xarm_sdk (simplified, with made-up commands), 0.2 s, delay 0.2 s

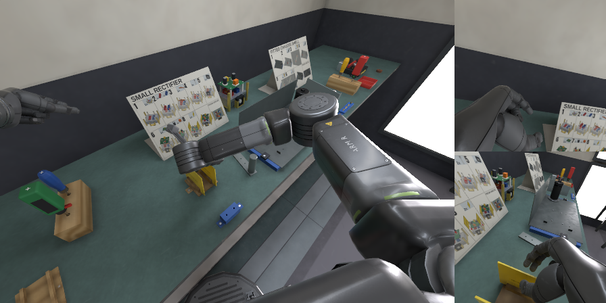R 500 -62 123, 37 20 -91, 46 -89 -1, 21, tips 15 29 124, 24 65 125, 6 65 125, -10 41 66, -22 39 60. L 537 254 382, 54 -54 -64, -71 -71 0, 21, tips 15 -22 124, 15 -73 126, 6 -44 74, -10 -41 66, -22 -39 60. Base. Head -16 47. Camera 61 -28 628, 66 -18 -73, -27 -96 -1
right.set_servo_cartesian([499.5, -62.2, 123.3, -179.5, -25.0, 27.4])
right.set_gripper_position(189)
right.move_thumb(15.1, 28.5, 124.2)
right.move_index(23.7, 64.9, 125.3)
right.move_middle(6.4, 64.8, 125.2)
right.move_ring(-9.9, 40.6, 65.6)
right.move_little(-21.7, 39.0, 59.5)
left.set_servo_cartesian([536.5, 253.7, 382.3, -179.7, -49.9, -45.3])
left.set_gripper_position(189)
left.move_thumb(15.2, -21.8, 124.4)
left.move_index(15.3, -72.6, 125.9)
left.move_middle(6.4, -43.7, 74.0)
left.move_ring(-10.2, -40.7, 65.7)
left.move_little(-21.7, -39.1, 59.8)
base.move(0.0, 0.0, 0.0)
head.move(-15.9, 47.2)

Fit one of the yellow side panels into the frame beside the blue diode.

right.set_servo_cartesian([500.0, -62.4, 118.0, -179.5, -25.0, 27.4])
right.set_gripper_position(145)
right.move_thumb(15.1, 32.5, 124.3)
right.move_index(23.7, 60.9, 125.3)
right.move_middle(6.4, 60.8, 125.1)
right.move_little(-21.5, 39.0, 59.6)
left.set_servo_cartesian([536.6, 253.8, 382.3, -179.7, -49.9, -45.3])
left.set_gripper_position(184)
left.move_thumb(15.3, -21.9, 124.4)
left.move_index(15.3, -72.4, 125.8)
left.move_middle(6.3, -43.3, 73.8)
left.move_ring(-10.2, -40.7, 65.4)
left.move_little(-21.6, -39.4, 59.4)
head.move(-15.8, 47.1)
